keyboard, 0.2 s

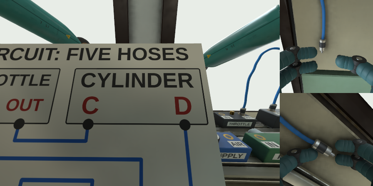R 230 234 406, -1 100 4, 74 -2 67, 24, tips 0 -21 130, 12 20 131, -12 20 130. L -247 171 395, -10 99 0, -1 -1 -100, 25, tips 0 21 129, 12 -21 130, -12 -20 130. Base. Camera 234, 0 28 96, 100 0 0

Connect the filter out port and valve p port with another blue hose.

R> a2 w4 q7 L> x1
